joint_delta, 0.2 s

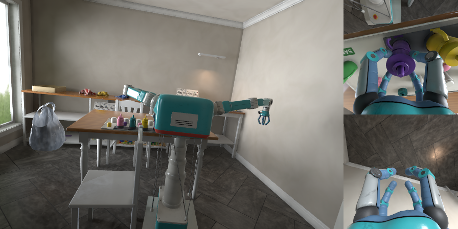R joints 67 98 -77 35 110 -93 -28, 306 -802 193, -1 1 -100, 95 -32 -1, 31, tips 0 -22 123, 22 0 123, 0 22 123, -22 0 123. L joints 83 68 -74 140 -88 83 -138, 311 212 116, 1 0 -100, -68 73 0, 52, tips 0 32 122, 32 0 122, 0 -33 123, -33 0 123. Torso joints 357. Base. Camera -1401 133 509, 98 -3 -19, -1 -99 12

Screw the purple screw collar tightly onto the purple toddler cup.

R501500500500499499500500m500499500r501500500 L491501503500495500325485t500468484i457500472m500544473r544500473 B500500500
